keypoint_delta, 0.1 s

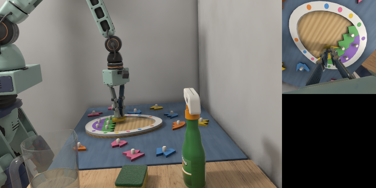R -112 318 1137, 0 100 0, -69 0 -73, 12. Base. Camera 373, -1 21 98, 100 6 0

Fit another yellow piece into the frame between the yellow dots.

R500510500492499492508500509 B500500500
